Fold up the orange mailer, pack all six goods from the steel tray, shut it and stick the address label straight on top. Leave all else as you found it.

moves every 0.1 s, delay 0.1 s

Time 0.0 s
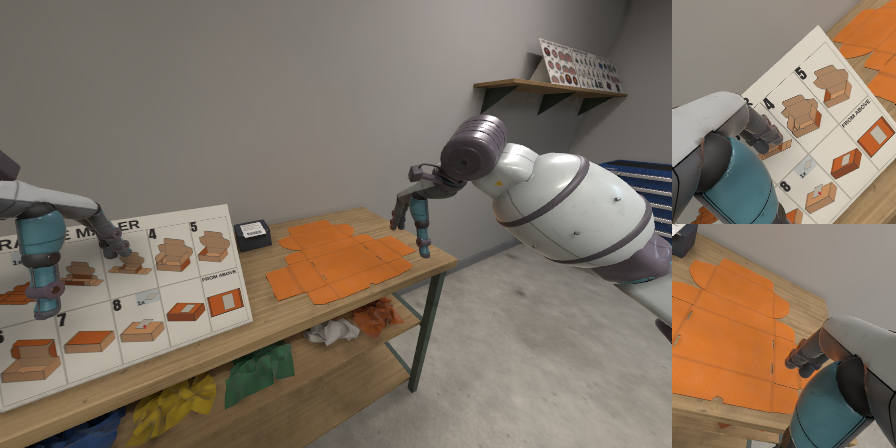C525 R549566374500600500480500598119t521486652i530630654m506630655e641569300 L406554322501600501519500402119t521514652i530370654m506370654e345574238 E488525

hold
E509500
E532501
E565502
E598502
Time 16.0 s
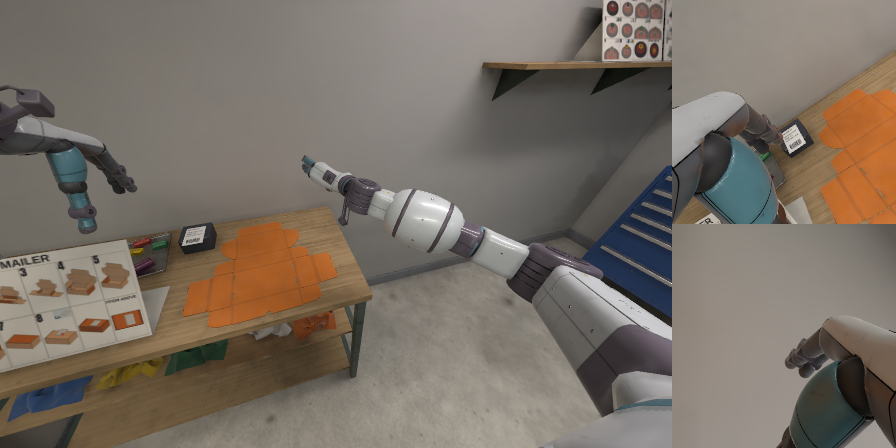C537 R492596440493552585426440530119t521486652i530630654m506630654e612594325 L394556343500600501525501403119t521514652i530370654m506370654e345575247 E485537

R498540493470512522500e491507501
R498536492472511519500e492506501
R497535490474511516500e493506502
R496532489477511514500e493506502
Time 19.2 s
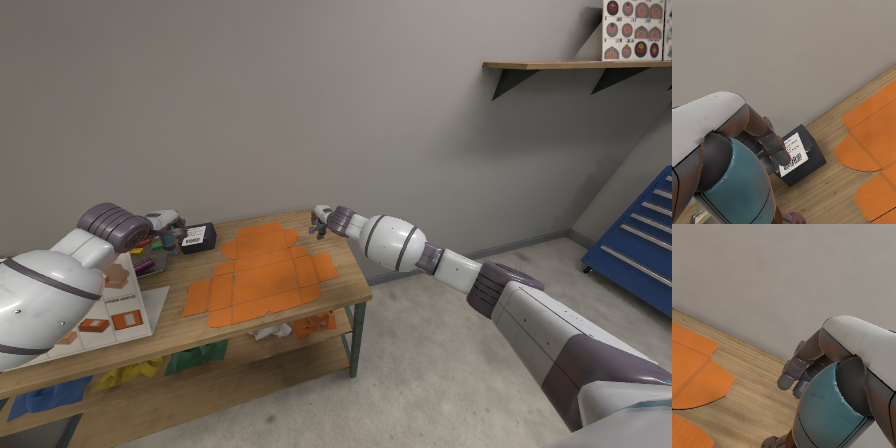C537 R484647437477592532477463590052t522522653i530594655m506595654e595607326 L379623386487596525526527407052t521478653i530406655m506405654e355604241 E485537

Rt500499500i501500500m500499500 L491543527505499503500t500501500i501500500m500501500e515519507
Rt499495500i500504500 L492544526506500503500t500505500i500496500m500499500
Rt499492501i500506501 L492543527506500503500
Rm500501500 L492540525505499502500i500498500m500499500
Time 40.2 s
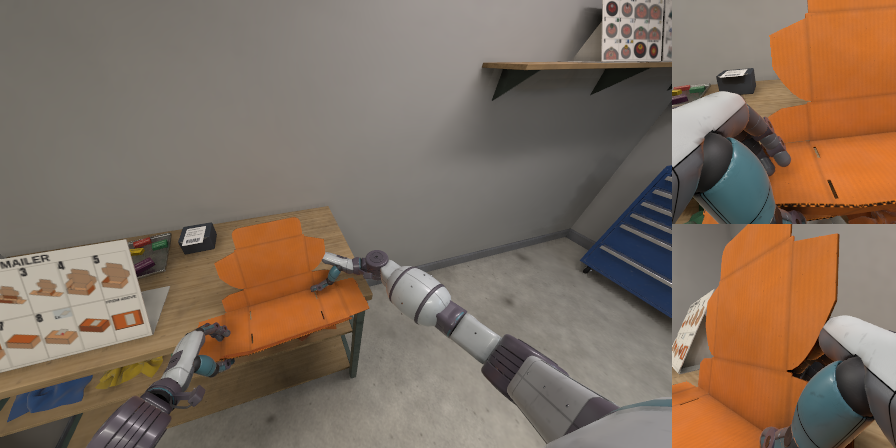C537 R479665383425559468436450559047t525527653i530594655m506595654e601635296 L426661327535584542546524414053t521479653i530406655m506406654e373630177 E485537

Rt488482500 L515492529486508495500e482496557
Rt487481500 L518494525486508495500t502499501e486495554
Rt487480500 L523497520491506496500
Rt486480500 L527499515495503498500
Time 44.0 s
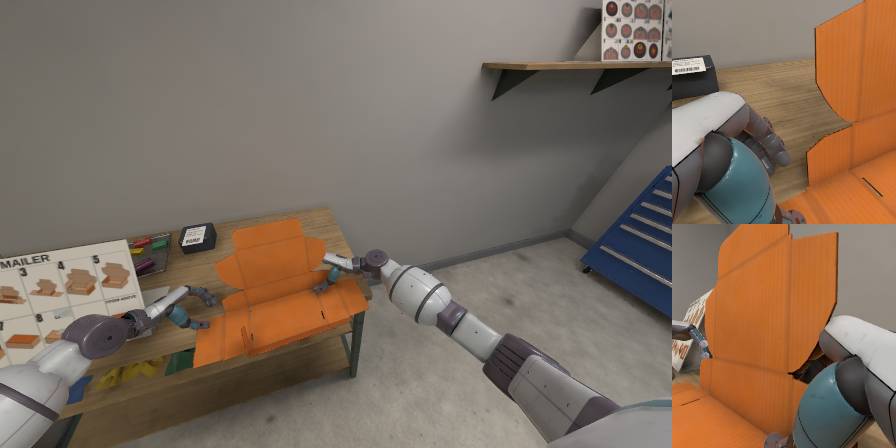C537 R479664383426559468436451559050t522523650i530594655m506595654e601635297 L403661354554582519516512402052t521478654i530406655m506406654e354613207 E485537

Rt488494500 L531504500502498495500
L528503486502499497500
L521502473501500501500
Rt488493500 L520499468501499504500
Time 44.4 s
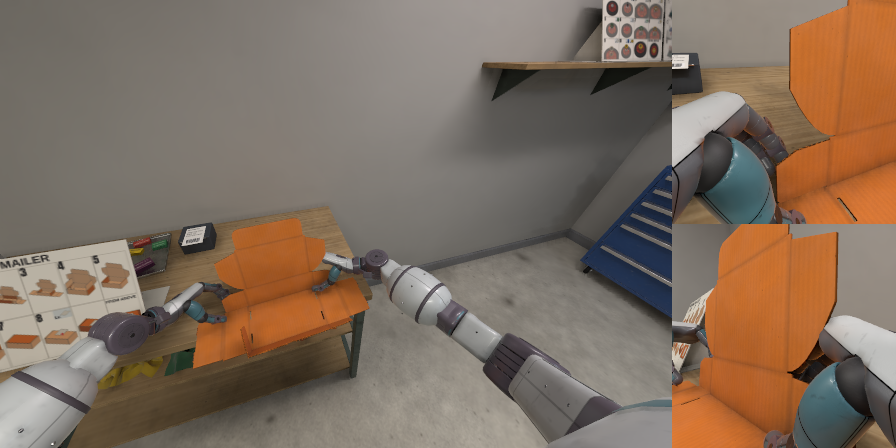C537 R479664383426559468436451559048t522525650i530594655m506595654e601635297 L414662353558578521519512403052t521478654i530406655m506406654e356617203 E485537

Rt488493501 L527496472500495506500
Rt488493501 L536494481500490507500
Rt488492501 L541494494501486508500
Rt488492501 L542497506502485508500
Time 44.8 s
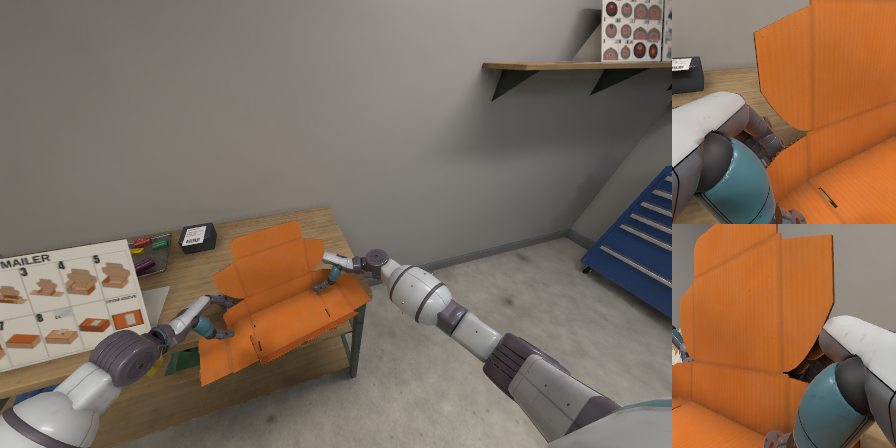C537 R480664383426559468435451559048t521526651i530594655m506595654e601635297 L426660342548583528528516405052t521478654i529405655m506406654e369630194 E485537

Rt488491501 L539500516504485508500
Rt488489501 L535502522505488508500i501501500
Rt489488501 L528505525504492509500i501503499
Rt490488501i500501500 L517505522503496508500
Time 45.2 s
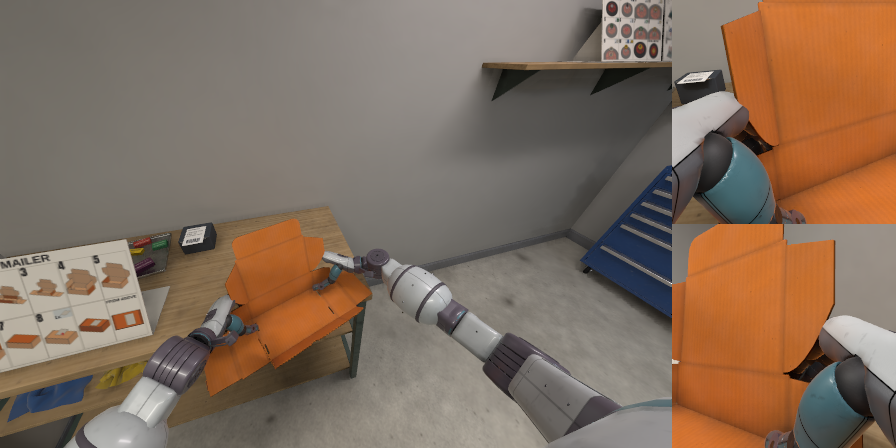C537 R480664384426559468436451559047t520526652i530594655m506595654e601634297 L440660349534584542544525414052t521478654i530405655m506406654e394650199 E485537

Rt490487501
Rt490486501 L495501497498501502500t500503500i500498500m500497500
Rt490485500 L481500481493503500500t500507499i500493500m500494500
L470498468491504500500t501512499i500490500m500491500e453470480
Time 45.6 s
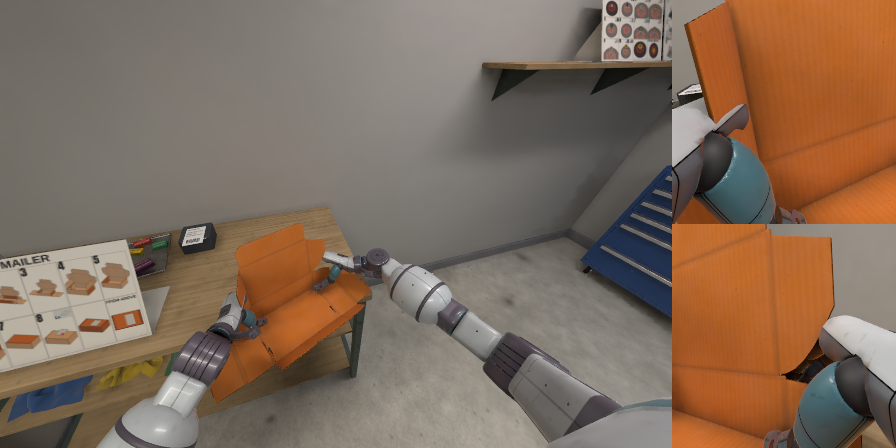C537 R480664384426559468436451559048t520526653i530595655m506595654e601634297 L441660350530585543544527415054t521480654i530405654m506404655e392649197 E485537

Rt491484500i500499500 L468498461492503501500t501511500i500489501m500490500e455466470
L475501458497501502500t500510500i500489500m500489500e466468461
Rt491483500 L485505457504498505500t500508500i500491500m500490500e475470451
L494510456510496508500e488476446
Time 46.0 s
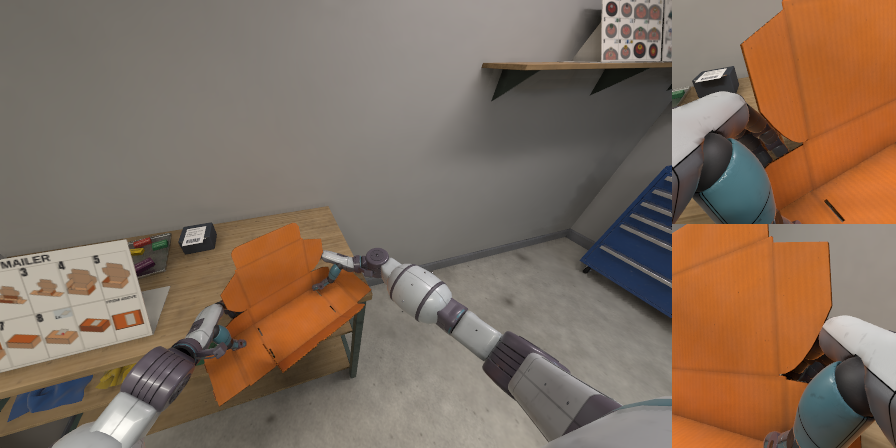C537 R480664384426560468435451559048t521525653i530594655m506595654e601634297 L429660333529588537542523412081t521493653i530391654m505391655e377635181 E485537

Rt491483500 L501511461514494509500e508488446
Rt491482500 L505512464515493509500i500499500e525498447
L507512467515494509500e541506446
Rt491481499 L506513470514494508500e558512444
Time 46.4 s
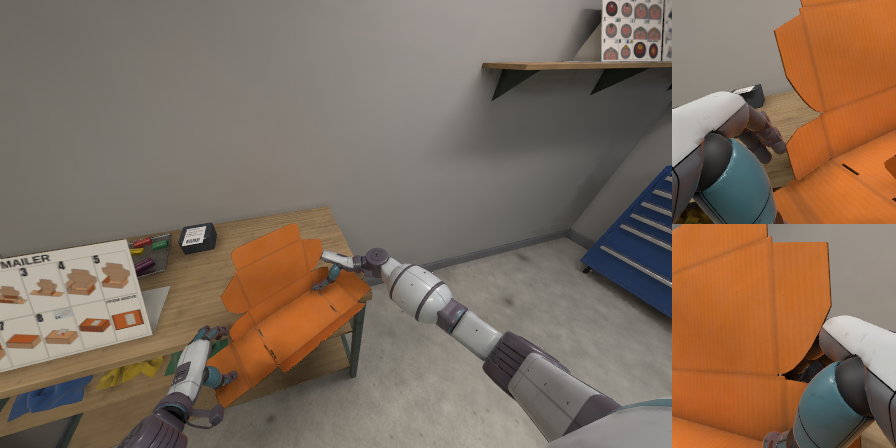C537 R480664384426560468435451558049t521525653i530594655m506595654e601634298 L428664316514582556545545423089t522497653i530387654m505387655e385632157 E485537

L505514472514494508500t499501500e575515445
Ri500501500 L504515475512494508500e584514450
Rt491481499 L504520482510495507500e583514464
Rt491480500 L503523489508496505500t500502500e572512479
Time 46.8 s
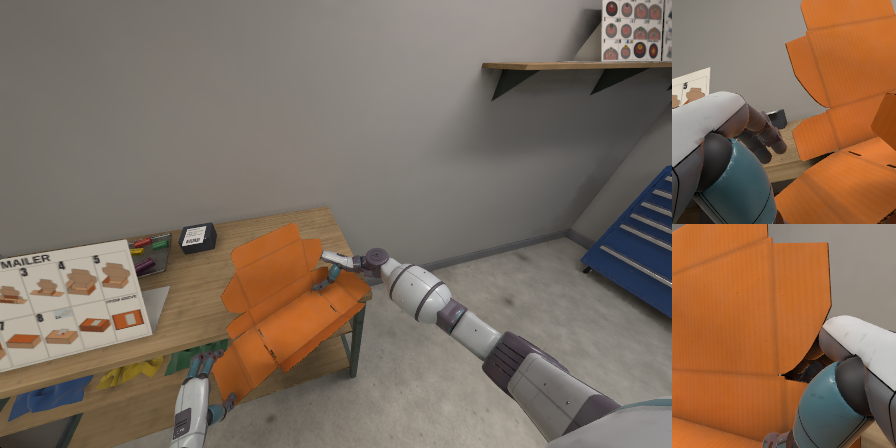C537 R480664384426559468435451558050t521524652i530594655m506595654e601634298 L429670305499569572544565439089t521496653i530386654m505387655e416638137 E485537

L502525491507497505500e548507488
L502530493508497505500e508502500
Rt492480500 L502542496509497506500t500502501e474503516
L500543503510497506500e471510527
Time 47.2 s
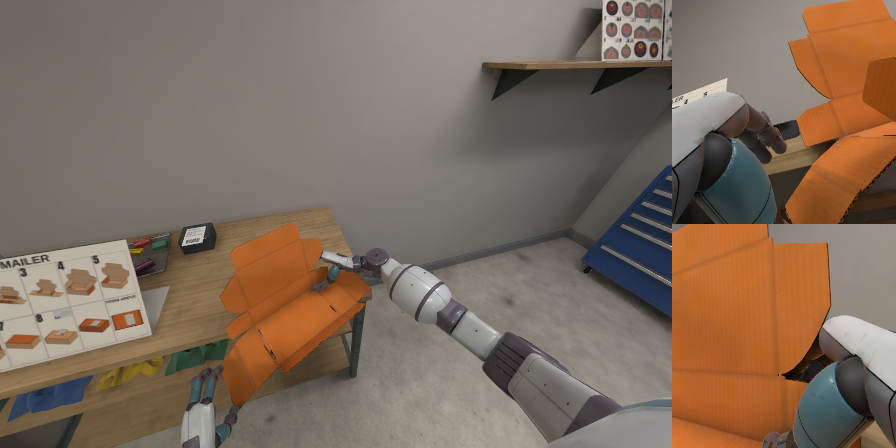C537 R479664384426559468436451558050t521524653i530595655m506595654e600634298 L430680301491561579542574447090t521497653i530386654m505387655e422639137 E485537

Ri500499500 L496532516508498505500e486516530
L493517528505499503500t500498500
L489507535503499502500
L489504531502499501500
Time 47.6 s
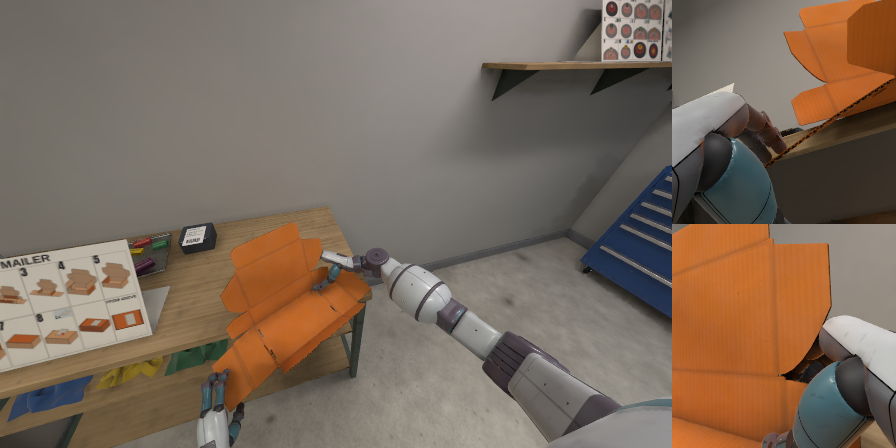C537 R479664384426559468435451558050t522523653i530594655m506595654e601634297 L427691309485551585538582457091t521498654i530386654m505387655e418646150 E485537

Rt491479499 L493501518i499501500
Li500504501m500501500
Lt500496500i500506501m500502500
Rt491480500
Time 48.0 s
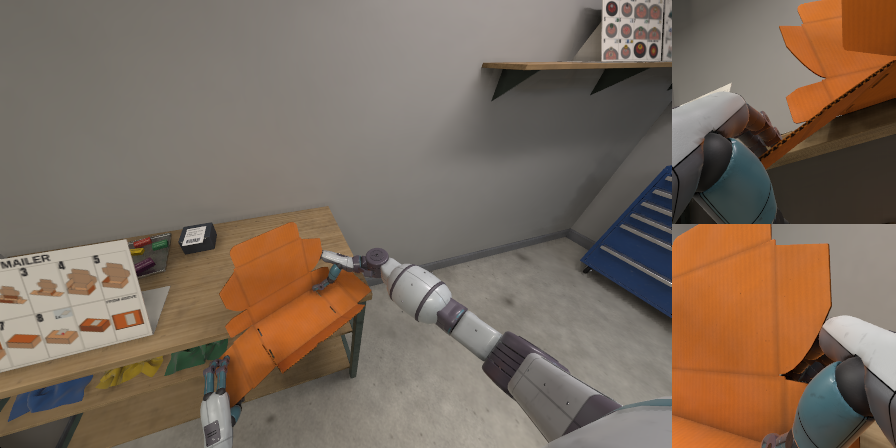C537 R480664384426559468436451558051t522522652i530594655m506595654e601634298 L425691315484549586537584460090t521497654i530387655m505387655e417648154 E485537

Rt491481500 L501497502500498500500
L508486501503495502500i500505500
L514477499506493504500t500497500i500506500m500503500
Rt490483499i501501500 L517474497507493506500t500496500e527506497
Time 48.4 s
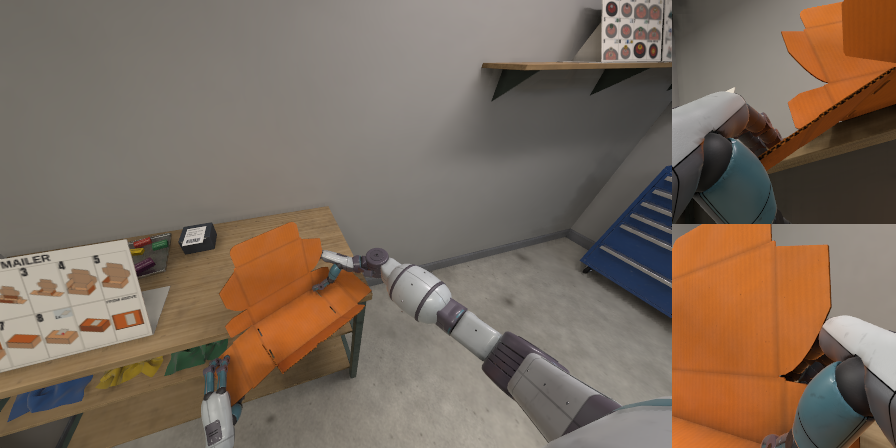C537 R480664384426559468435451559052t522522653i530594655m506595654e601634297 L427687315479545587537586465084t521494654i530391655m505389655e423650153 E485537

L518475496508494507500t500495500i500504500m500504500e522505499
L521480494508497509500t500494500i500505500m500504500
L524485492508500511500t500501500i500501500m500502500
L526490490509502512500t500499500i500503500m500504500
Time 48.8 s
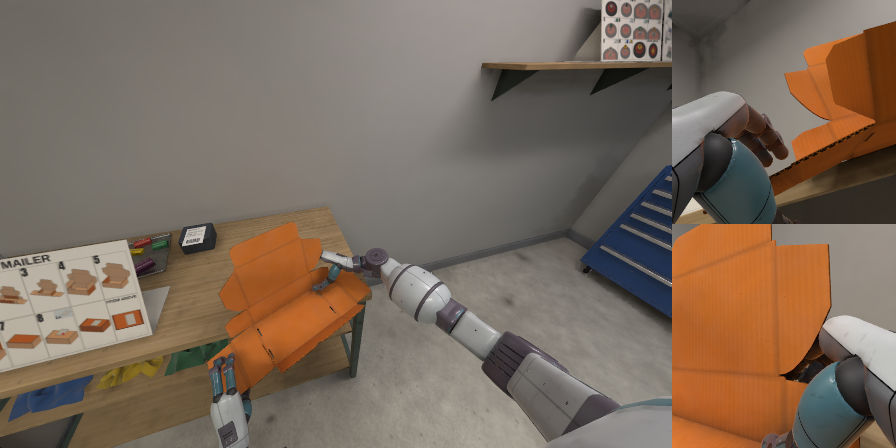C537 R479664384426559468435451559052t522522653i531595655m506595654e601634298 L437675312468529590526594479073t521489654i530397655m506394655e428651153 E485537

Rt490483500 L519495493506503508500t500497500i500505500m500505500
Ri499499500 L507499498502502503500t500497500m500505500
Lt500496500i500505500m500505500
R500501501500500500500 L500500501500500500500t500497500i500505500m500505500
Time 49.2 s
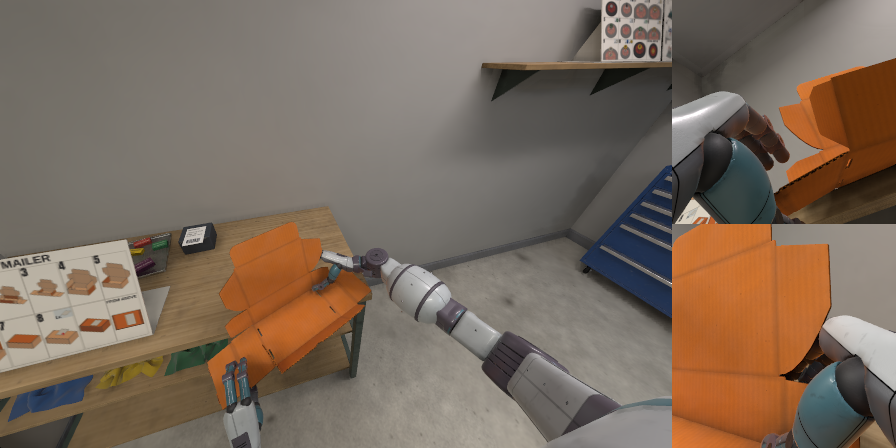C537 R480664384426559468435451559051t522522653i530594655m506595654e601634298 L441673310468522592519597483066t521487654i530401655m506399655e426651154 E485537

Lt500496500i500505500m500505500
Rt490485499 Lt500496500i500506500m500505500
Rt490489499 L500501500t500496500i500506500m500505500
Rt491490499 Lt500496500i500506500m500505500
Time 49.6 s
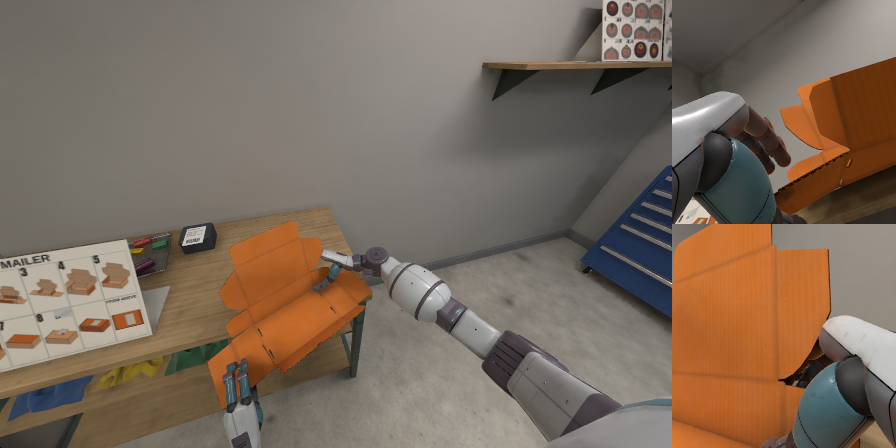C537 R479663384426559468436452559056t521517653i530594655m506595654e601634298 L442673310468522592519597484055t521482654i530408655m506405655e426651154 E485537

Rt491491499 Lt500495500i500506500m500505500
Rt491492499 Lt500495500i500506500m500505500
Rt492493499 Lt500495500i500506500m500505500
Lt500495500i500506500m500505500
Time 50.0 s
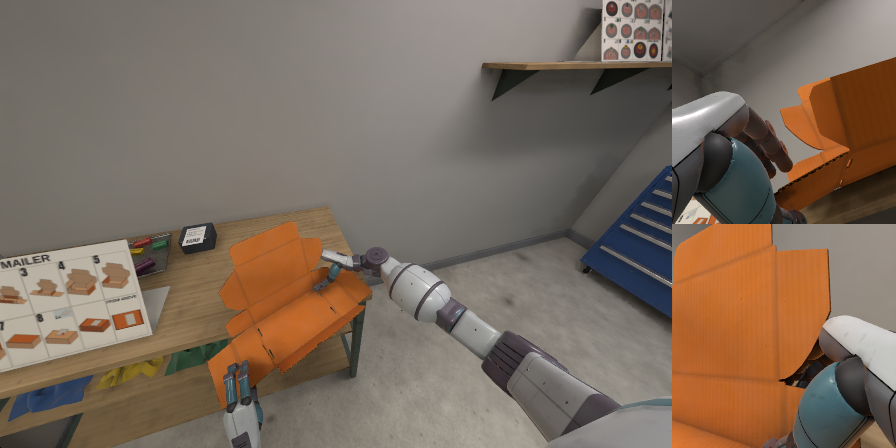C537 R479663384426559468436451559056t520518653i530594655m506595654e601634298 L442673310468522592519597484043t521477654i529416655m506412655e426651154 E485537

Rt492494499 L503500498500501501500t500494500i500506500m500505500
Rt492495500i500501501 L507499496501502503500t500494500i500506500m500505500
L513497493504502506500t500494500i500506500m500505500
Rt493496500 L517496492505502508500t500494500i500506500m500505500
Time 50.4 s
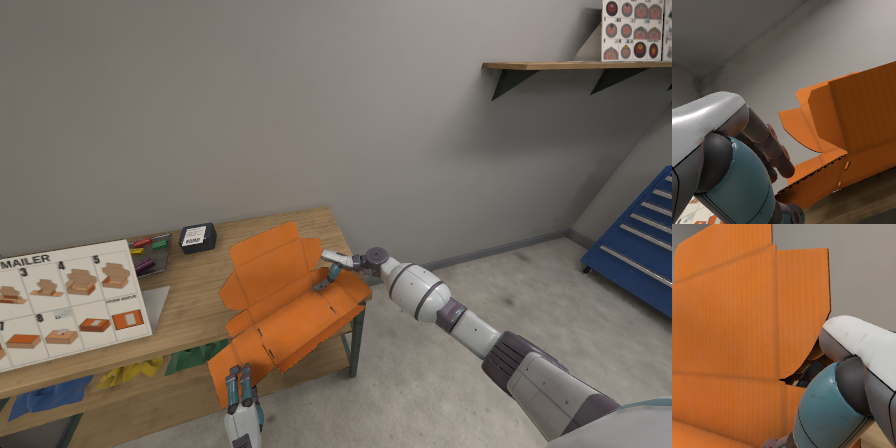C537 R479663384426559468436451559056t521518653i530595655m506595654e601634298 L444673309469520593516598485029t522470654i529424655m506418655e425650154 E485537

Rt493497499 L513498495503502506500t500494500i500507500m500505500
Ri500499499 Lt500493500i500507500m500505500
Rt493497499 Lt500499500i500507500m500505500
Rt493498500 Lt500500499i500505499m500506499
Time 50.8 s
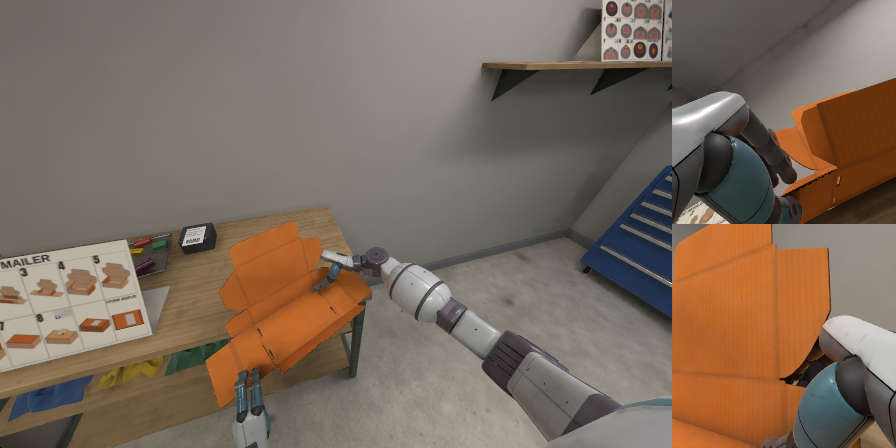C537 R480663384426559468435452559055t521519653i530594655m506595654e601634298 L448671307469514594509599488015t521463654i529432655m506424655e424650154 E485537

Lm500506500
Rt493499500 Lm500505500
Lm500505500
Rt493500499 Lt500497500m500501500
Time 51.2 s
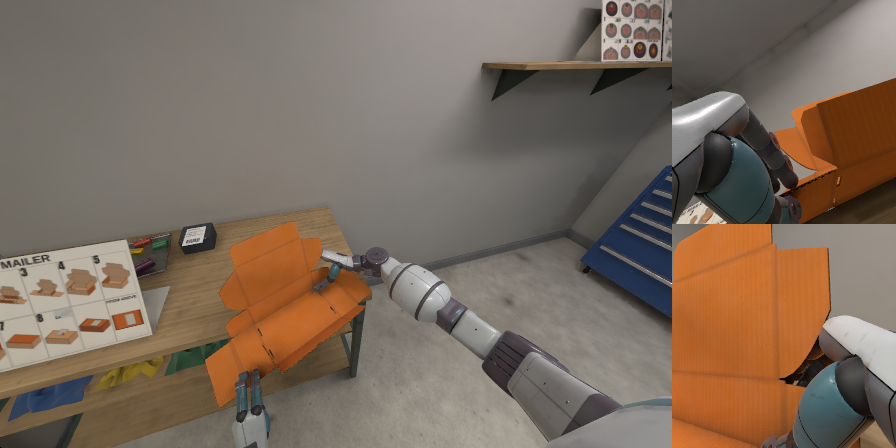C537 R480663384426559468435452559054t521520654i530594655m506595654e601634298 L448671307469514594509599489010t521464653i529436654m506431655e424650154 E485537

Rt494500499 Lt501487497i500507497m500503498
Lt502477494i500514495m500506497
Lt503475491i499515493m501507496
Lt502479492i499515493
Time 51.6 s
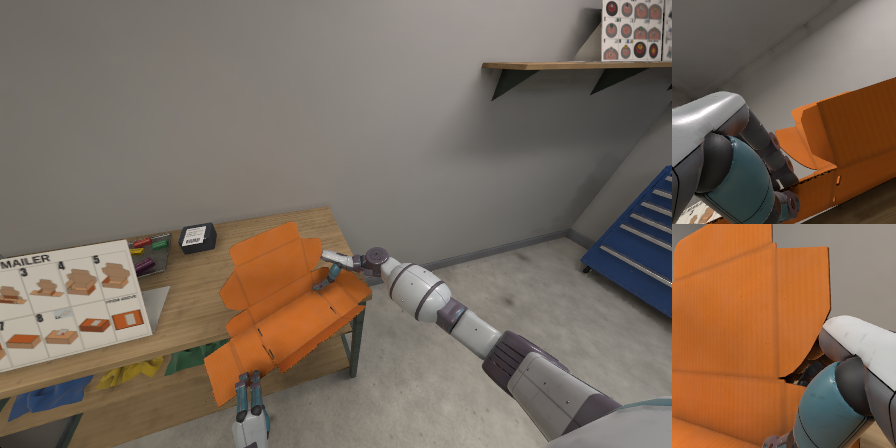C537 R480663384426559468435452559052t520521653i530594655m506595654e601634298 L448671307469514594509599489000t522457652i530439654m506436652e424650154 E485537

Rt495499500 Lt502478492i499517493m500505498
Ri501501500 L500500500500500500500
hold
Rt496499500 L501501501
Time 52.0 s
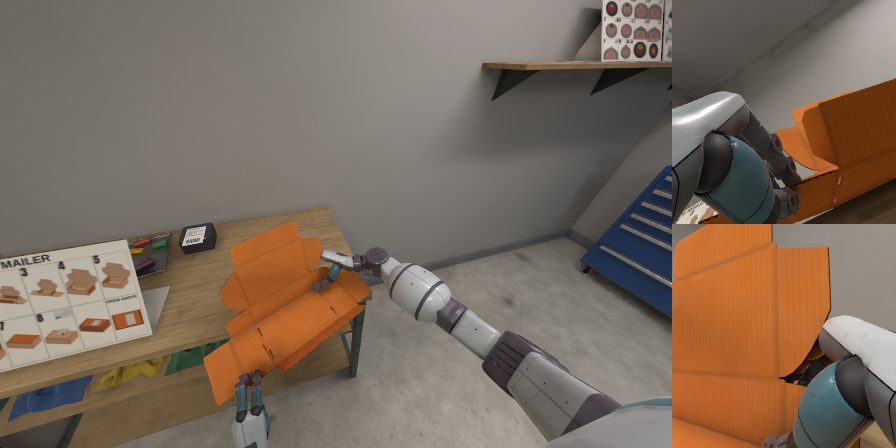C537 R480663384426559468435452559052t520522653i530595655m506595654e601634298 L448671307470513594509599489000t523457652i533440654m506438652e423650154 E485537

hold
hold
Rt497499500i499499500
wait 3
Rt497498500
Rt498498500 Lt502477492i495517492
hold
hold
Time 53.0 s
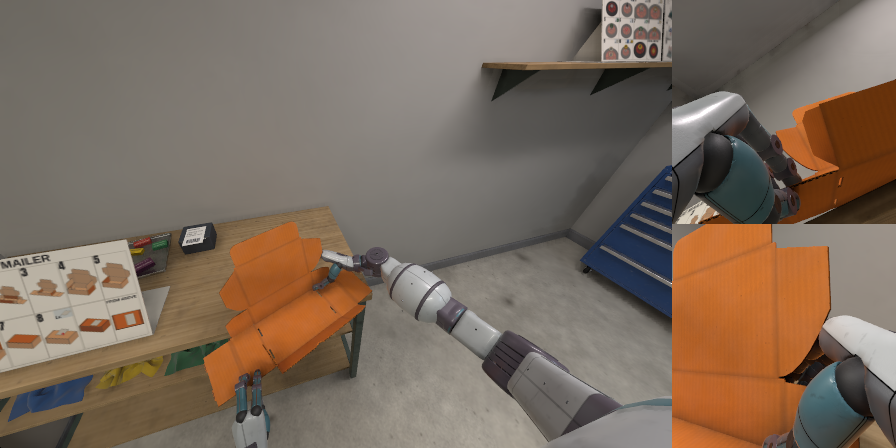C537 R480664384426560468435451559051t521522653i530594655m506595654e601634298 L448671307469513594509599489000t522457652i532440654m505438652e424650154 E485537

hold
R499504499t498498500 L500500501
R499506500 L500499501
R499507500 L497499503500501500500
R499506500 L494500506500502500500
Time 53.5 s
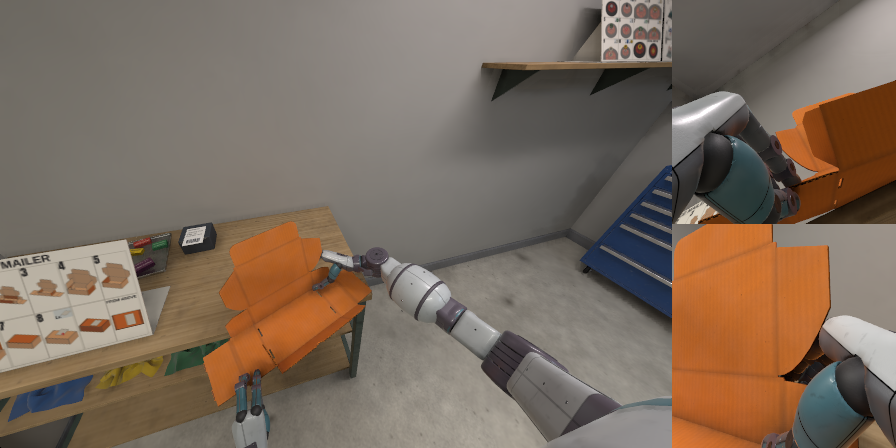C537 R480664385426559468435451559050t523524653i530594655m506595654e600634298 L447671308470513595509599489000t522458652i532441654m505438652e423650155 E485537

R499506502t496496500 L490500509499504500500
R498505503 L486500512499505500500
R498505503t495494500i501501500 L484500514500506500500e480498510
R498504503 L485500515500506500500e480497510
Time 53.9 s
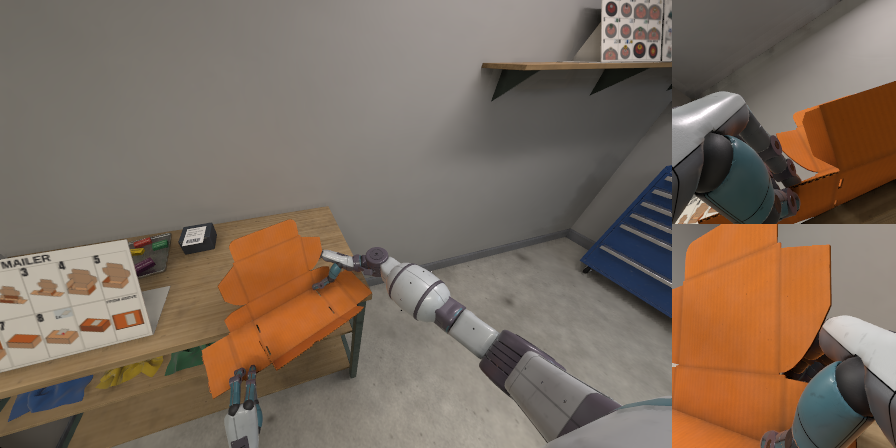C537 R480665386426559468435452559049t524525653i530594655m506595654e600634299 L443671311477513596508599488000t522458652i532441654m505438652e415649158 E485537

R498504503t494493500 L486500515499506500500e478497512
R498504503t493492501 L485500516499506501500e477496513
R498504502 L485501515500506500500e478496513
R498504503t493491501i499499500 L485501516500506500500e479496515
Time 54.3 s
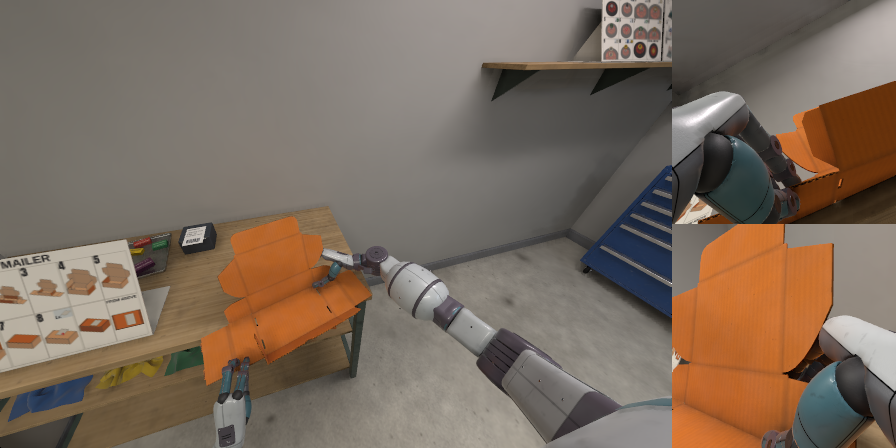C537 R480664388426559468435451559049t523525653i531595655m506595654e599634300 L436670317485513598507599488000t522458652i532441654m505438652e406647163 E485537

R498505503 L486501516499506500500e480496515
R498505503t493490500 L487500517499506500500t503476492i497517491e480496515
R498505502 L487501517500506500500e480496516
R499505502t492489500 L487501518500506500500e481496517
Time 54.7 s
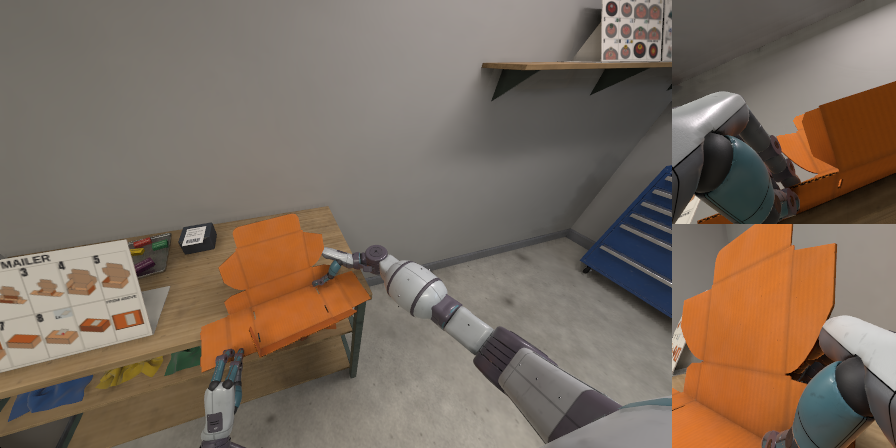C537 R480664389426558468436451559048t523525653i530594655m506595654e597634300 L431671323494513599506599487000t521457652i529440654m505438652e397645169 E485537

R499504503t492488500 L487501518500507500500e481495518
R498504503 L487502518499507500500e476492522
R498505502t492487500 L487503519499506501500e472489526
R498505502t492487500 L488503518499505501500e478491524
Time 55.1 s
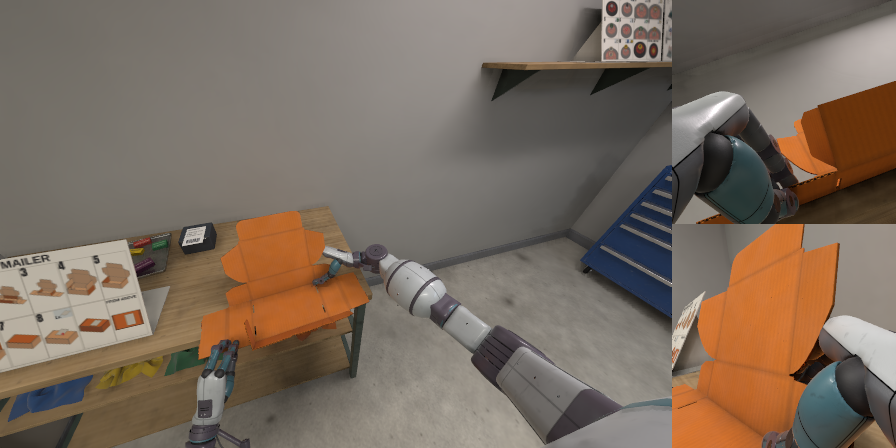C537 R480664391426558468436451559050t522523653i530594655m506595654e596634301 L425671331504513599504599487000t521457652i529440654m505438652e387642178 E485537

L493503512500503500500
R499506500t492488500
Lt505478492
Rt491488500
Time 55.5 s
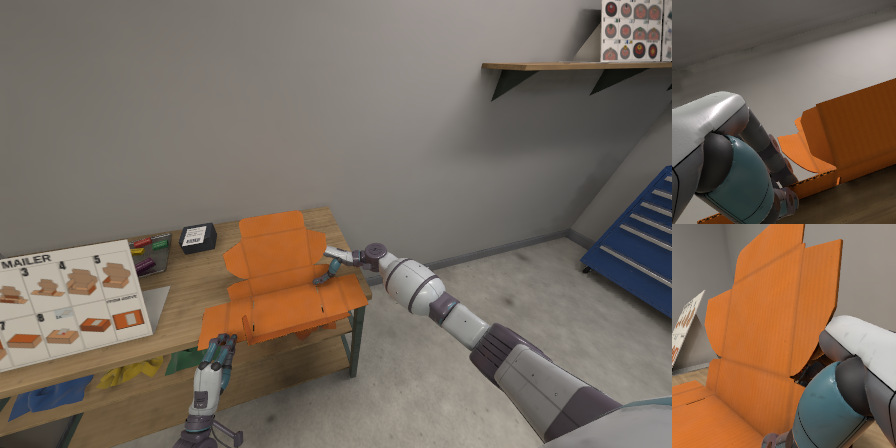C537 R480664391426559468436451559051t522523653i530594655m506595654e596633302 L424671333506513599504599487000t521456652i528439654m505437653e384641182 E485537

Lt504484495i500514494m501503499
Lt501494498i500505498m500501499
Lt500501500i500499500m499500500
Rt491487500 Lm500499500
Lt500501500
Li500500499m500499500
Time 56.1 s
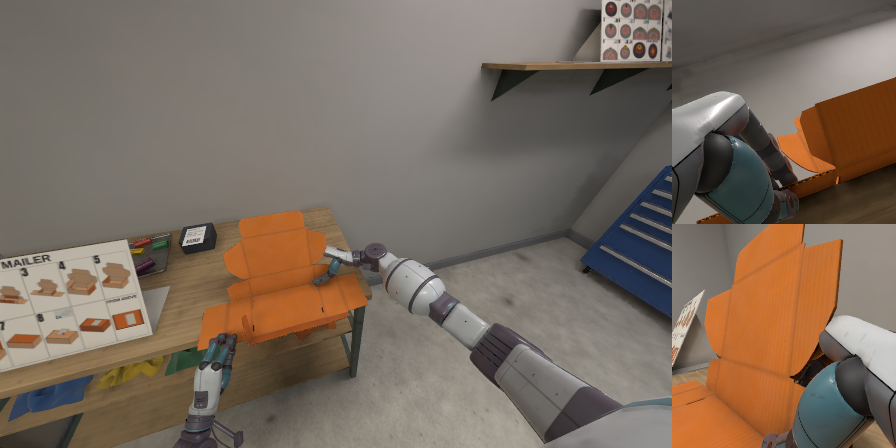C537 R480664391426559468436451559051t522523653i530594655m506595654e596633302 L424671333506513599504599487002t520458652i528436654m505435653e384641181 E485537

Rt490487500 L500501502t500503500i500498499m500497499
Lt501506500i500490500m500491500
Lt501509500i501483500m500485500
Lt501507501m500488502
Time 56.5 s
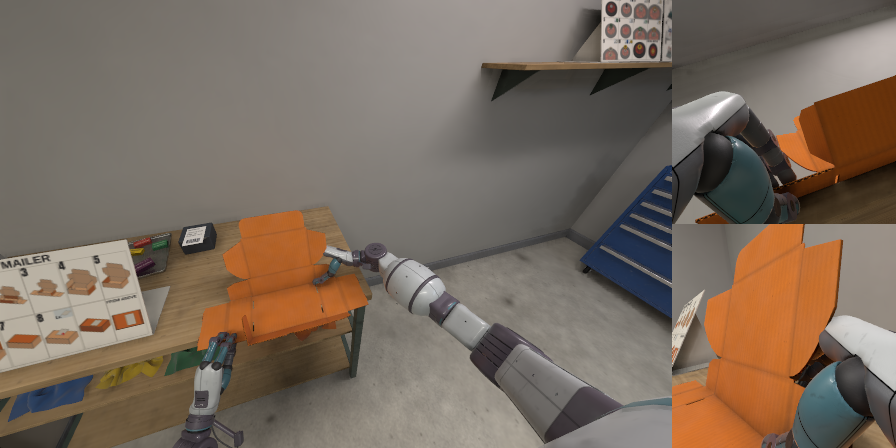C537 R480664391426559468436452559051t522523653i530594655m506595654e596633302 L424672333506513599504599487017t521464652i529427654m505426653e384641181 E485537

Lt500503501i501492501
Lt500500501i501498501
Lt500498500
Lt500498500i500501500
Lt500498500
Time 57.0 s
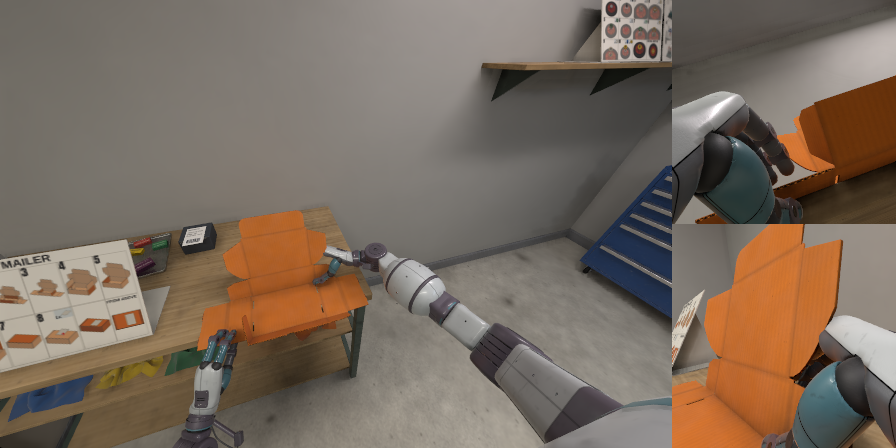C537 R480664391426559468436451559051t522522653i530594655m506595654e596633302 L424672333506513599504599487025t521465653i530419655m505419654e384641181 E485537

L500501500
L500501496499500500500
L498501485
L497500475498499500500
Rt490487500 L497498472496498500500
